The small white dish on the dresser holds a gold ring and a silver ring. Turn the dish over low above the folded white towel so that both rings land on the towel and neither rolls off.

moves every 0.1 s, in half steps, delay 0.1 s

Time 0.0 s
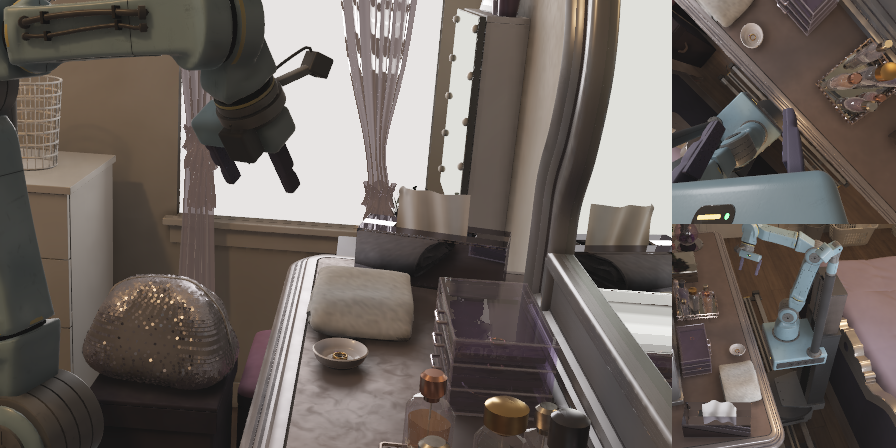C516 R487554477537584540581492442072e397533488

hold
B500504500
B500513500
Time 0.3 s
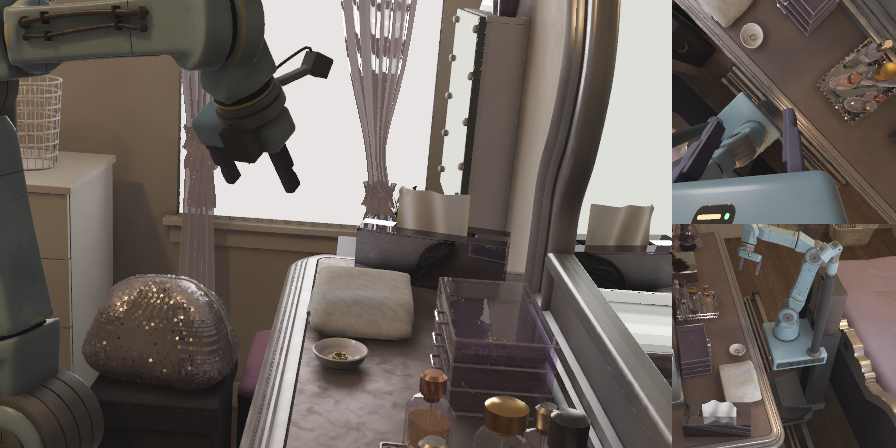C516 R487554477537584540581492442072e397533488

B499526500
B498538500
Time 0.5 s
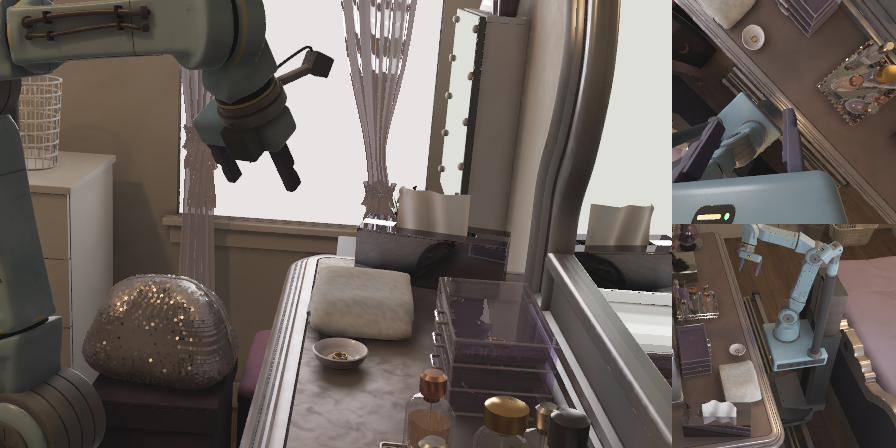C516 R487554480537584540581492442072e397533490

B499548500
B499555500
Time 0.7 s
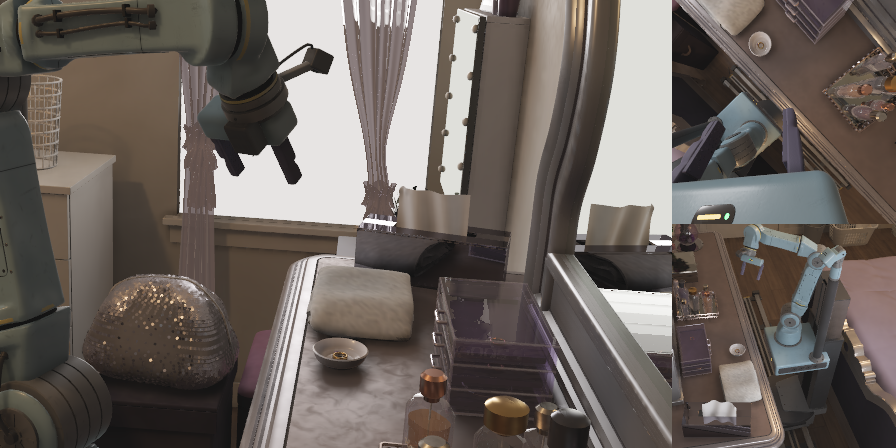C516 R487553489537584540581492442072e397533498

B498560500
B498561500
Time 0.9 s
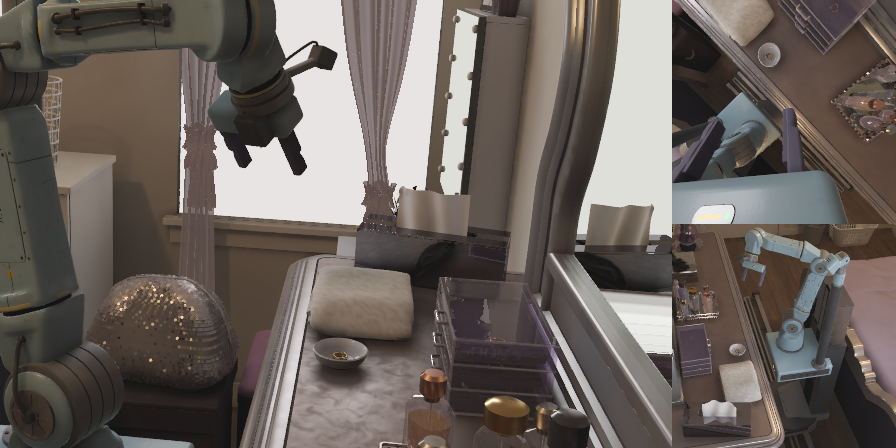C516 R488554502537584540581492442072e398533510

B498558500
B499553500
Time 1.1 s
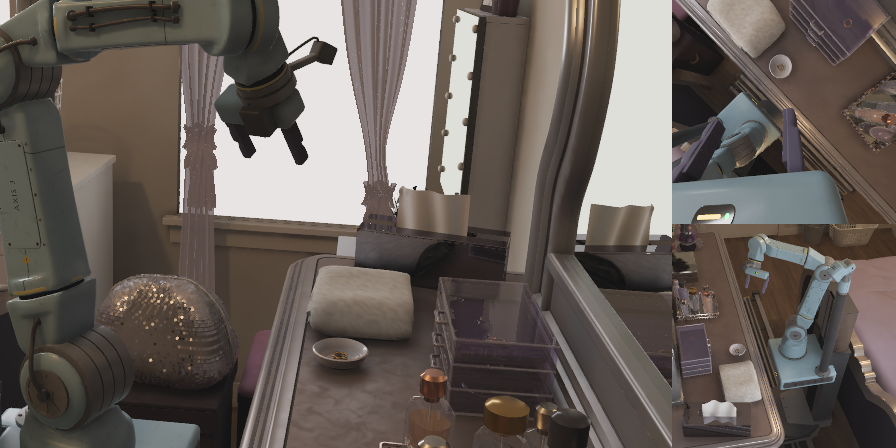C516 R489554516537584540581492442072e399533524

B499546500
B499538500
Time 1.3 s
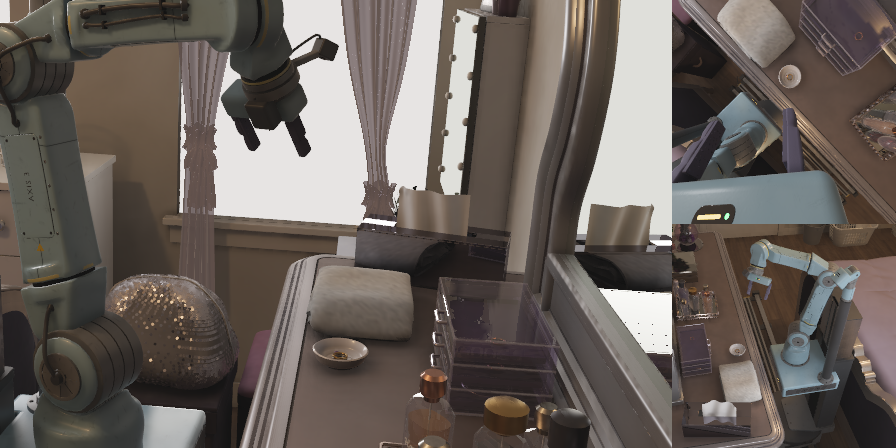C516 R489553527537584540581492442072e399533535

B499526500
B499512500
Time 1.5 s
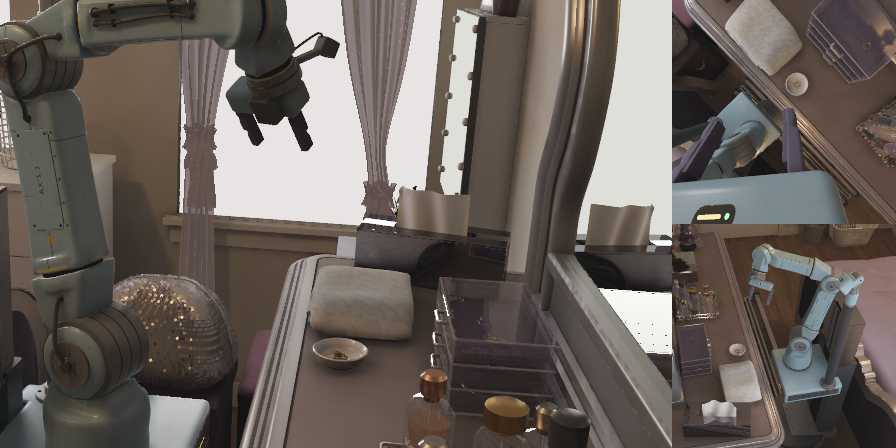C516 R489553535537584540581492442072e400533544

hold
hold
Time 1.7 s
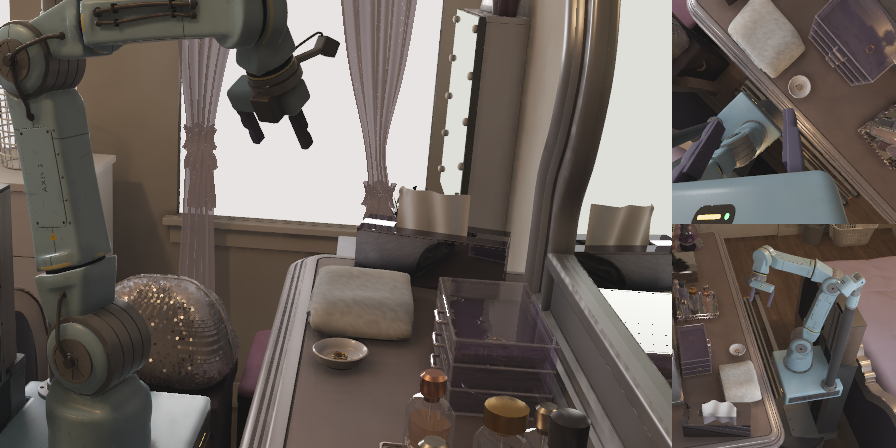C516 R489553537537584540581492442072e400533548

hold
hold
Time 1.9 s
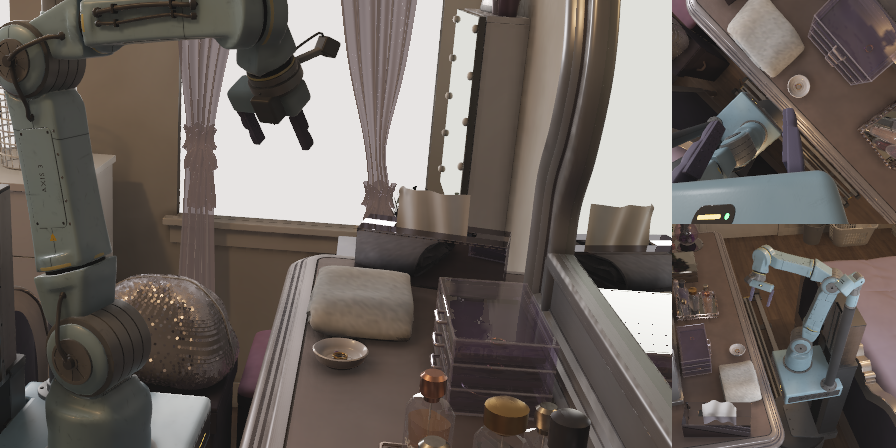C516 R489554536537584540581492442072e400533547

hold
hold
R500504500
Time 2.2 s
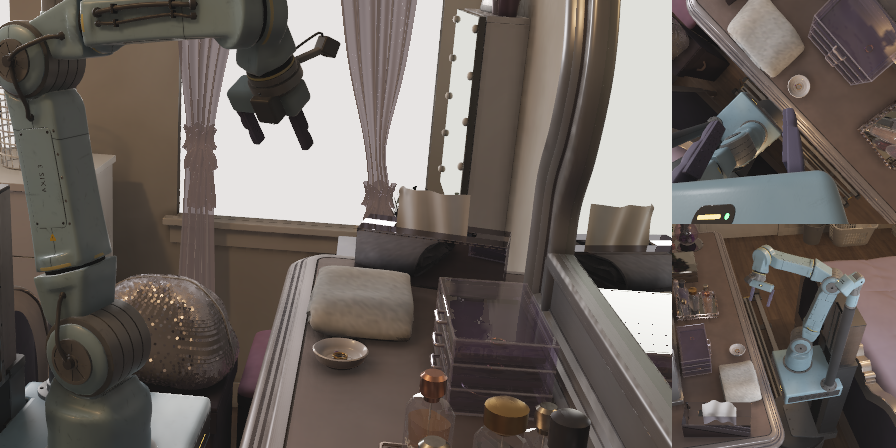C516 R489554536537584540581492442072e400533547

R500512500e500512500
R500524500e500526500
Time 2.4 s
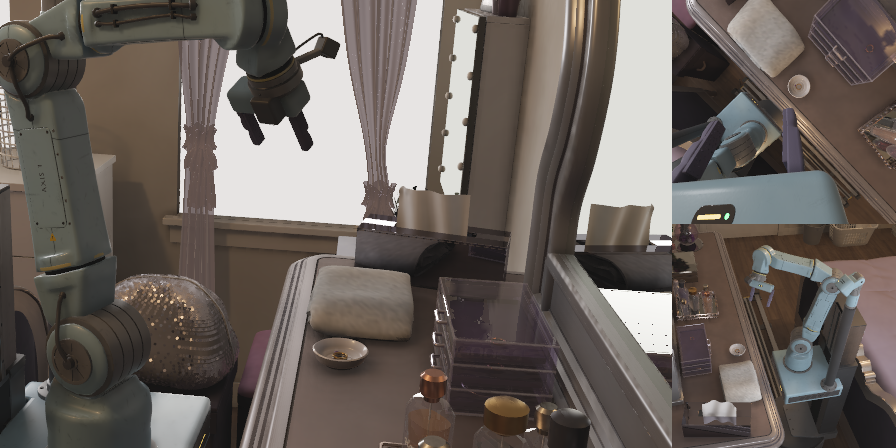C516 R489555536537584540581492442072e399533547

R500536500e500538500
R500546500e500542500
